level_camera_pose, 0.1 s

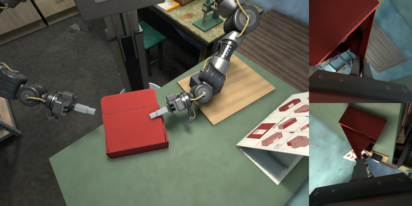R -271 556 324, 91 39 -13, -16 64 75, 0. L -38 588 318, -92 15 -36, 8 -83 -55, 8. Base. Camera 727, -4 84 54, 100 5 0
R432639331591539487484564575000 L490647329408515464508417445008 B500500500

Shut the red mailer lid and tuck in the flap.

R438628333583555489479548585000 L491649330408515463508415447004
